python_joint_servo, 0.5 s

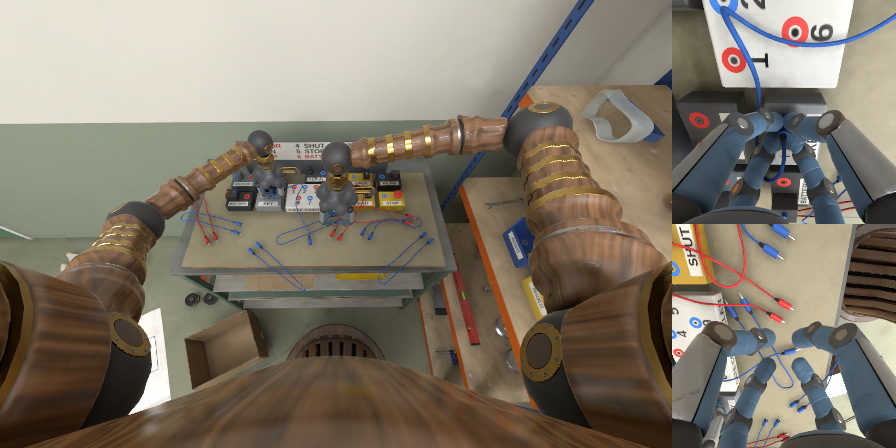R joints 26 82 -110 111 75 -75 -46, 547 -3 195, 0 0 -100, -71 71 0, 34, tips 0 -27 179, 26 0 179, 0 27 179, -27 0 179. L joints 44 57 -90 80 55 -85 83, 735 263 83, 2 5 -100, -70 -71 -5, 6, tips 0 12 179, 13 -1 179, 0 -14 179, -13 -1 179. Torso joints 572. Base. Head 0 60. Camera 101 0 919, 50 0 -87, 0 -100 0
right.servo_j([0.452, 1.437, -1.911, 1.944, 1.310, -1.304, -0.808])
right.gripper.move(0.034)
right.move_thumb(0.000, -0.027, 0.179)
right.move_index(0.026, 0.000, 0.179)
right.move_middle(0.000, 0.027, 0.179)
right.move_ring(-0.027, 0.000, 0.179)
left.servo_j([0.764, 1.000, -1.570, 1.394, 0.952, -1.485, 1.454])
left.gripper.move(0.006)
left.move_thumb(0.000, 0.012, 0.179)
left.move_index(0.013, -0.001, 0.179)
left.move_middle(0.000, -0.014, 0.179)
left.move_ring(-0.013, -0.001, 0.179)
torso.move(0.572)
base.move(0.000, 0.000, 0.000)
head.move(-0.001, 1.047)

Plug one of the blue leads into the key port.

right.servo_j([0.454, 1.439, -1.910, 1.952, 1.309, -1.306, -0.802])
right.gripper.move(0.035)
right.move_thumb(0.000, -0.027, 0.178)
left.servo_j([0.769, 1.000, -1.567, 1.410, 0.951, -1.497, 1.460])
left.gripper.move(0.000)
left.move_thumb(0.000, -0.021, 0.154)
left.move_index(-0.034, 0.000, 0.140)
left.move_middle(0.000, 0.030, 0.141)
left.move_ring(0.033, 0.000, 0.140)
head.move(0.001, 1.048)
